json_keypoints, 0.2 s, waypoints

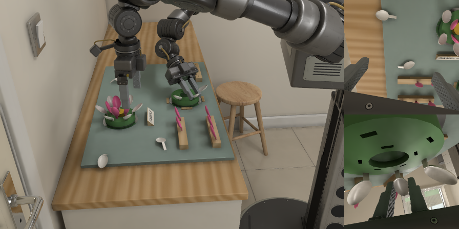R 427 -10 60, -56 61 -56, -74 -67 1, 23. L 571 274 204, 0 0 -100, 0 -100 0, 110. Base. Camera 299 1152 679, 15 -84 -51, -99 -16 -3
{"right": {"points": [493.9, -83.1, 127.4, 442.5, 4.5, 60.1, 410.9, -24.2, 60.3]}, "left": {"points": [571.3, 273.6, 324.3, 571.3, 208.6, 204.3, 571.3, 338.6, 204.3]}, "base": [0.0, 0.0, 0.000]}

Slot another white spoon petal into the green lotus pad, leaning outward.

{"right": {"points": [493.7, -83.7, 127.2, 446.6, 8.1, 60.3, 406.9, -28.0, 60.2]}, "left": {"points": [571.3, 273.5, 324.3, 571.3, 208.5, 204.3, 571.3, 338.5, 204.2]}}
